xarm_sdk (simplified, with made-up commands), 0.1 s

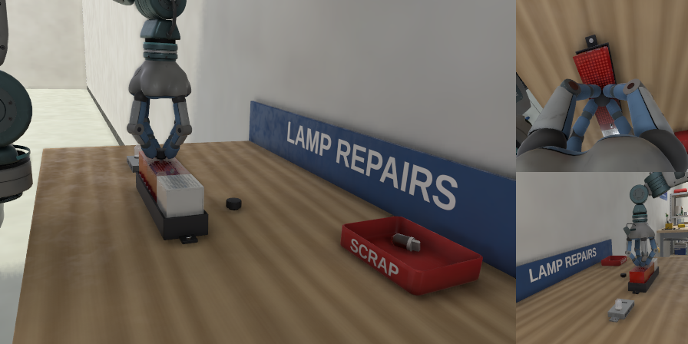R 462 -15 950, 0 0 -100, 55 -84 0, 20, tips 0 -16 156, 16 0 156, 0 24 156, -23 0 157. Base. Camera 340 -815 1130, 36 90 -27, 93 -36 5
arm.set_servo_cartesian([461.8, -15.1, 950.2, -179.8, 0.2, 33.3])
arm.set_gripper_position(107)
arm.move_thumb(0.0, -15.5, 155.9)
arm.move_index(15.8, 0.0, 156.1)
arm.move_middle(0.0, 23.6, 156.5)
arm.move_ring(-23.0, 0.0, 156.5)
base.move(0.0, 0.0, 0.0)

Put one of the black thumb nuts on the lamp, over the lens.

arm.set_servo_cartesian([464.4, -16.8, 949.1, -180.0, 0.0, 3.8])
arm.set_gripper_position(29)
arm.move_thumb(0.0, -1.4, 148.7)
arm.move_index(-8.2, 3.0, 141.1)
arm.move_middle(0.0, -5.3, 139.5)
arm.move_ring(6.5, 2.0, 138.6)
